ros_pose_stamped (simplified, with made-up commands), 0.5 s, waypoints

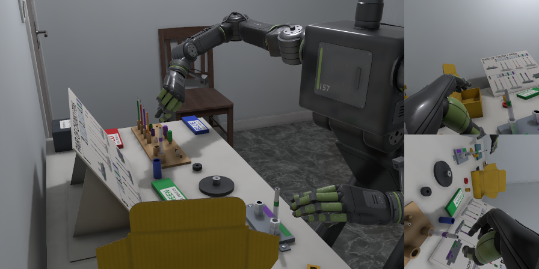R 430 -371 160, 64 -14 -75, 21 98 0, 12, tips 15 28 125, 15 65 126, 6 44 74, -10 40 66, -22 39 60. L 396 199 123, 42 -67 -61, -74 14 -66, 96, tips 15 12 123, 21 -106 124, 4 -106 125, -13 -107 122, -28 -104 102. Base. Camera 967 656 600, -51 -76 -40, -83 56 -1
right_pose: {position: {x: 0.4304, y: -0.3709, z: 0.1603}, orientation: {x: 0.101, y: 0.931, z: -0.036, w: 0.349}}
right_gripper: {position: 0.0116}
right_thumb: {thumb_x: 0.0145, thumb_y: 0.0279, thumb_z: 0.1246}
right_index: {index_x: 0.0155, index_y: 0.0651, index_z: 0.1255}
right_middle: {middle_x: 0.0058, middle_y: 0.0438, middle_z: 0.0741}
right_ring: {ring_x: -0.0096, ring_y: 0.0400, ring_z: 0.0655}
right_little: {little_x: -0.0216, little_y: 0.0390, little_z: 0.0597}
left_pose: {position: {x: 0.3956, y: 0.1992, z: 0.1227}, orientation: {x: 0.488, y: -0.754, z: 0.440, w: 0.007}}
left_gripper: {position: 0.0960}
left_thumb: {thumb_x: 0.0150, thumb_y: 0.0120, thumb_z: 0.1231}
left_index: {index_x: 0.0211, index_y: -0.1057, index_z: 0.1242}
left_middle: {middle_x: 0.0040, middle_y: -0.1062, middle_z: 0.1253}
left_ring: {ring_x: -0.0126, ring_y: -0.1069, ring_z: 0.1215}
left_little: {little_x: -0.0281, little_y: -0.1044, little_z: 0.1022}
base: {forward: 0.0000, left: 0.0000, turn_left: 0.000}

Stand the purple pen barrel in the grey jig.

right_pose: {position: {x: 0.4322, y: -0.3679, z: 0.0952}, orientation: {x: 0.101, y: 0.931, z: -0.036, w: 0.349}}
right_thumb: {thumb_x: 0.0147, thumb_y: 0.0279, thumb_z: 0.1247}
right_index: {index_x: 0.0148, index_y: 0.0650, index_z: 0.1255}
right_middle: {middle_x: 0.0057, middle_y: 0.0439, middle_z: 0.0742}
right_ring: {ring_x: -0.0096, ring_y: 0.0400, ring_z: 0.0656}
right_little: {little_x: -0.0214, little_y: 0.0390, little_z: 0.0598}
left_pose: {position: {x: 0.3955, y: 0.1990, z: 0.1227}, orientation: {x: 0.488, y: -0.754, z: 0.440, w: 0.007}}
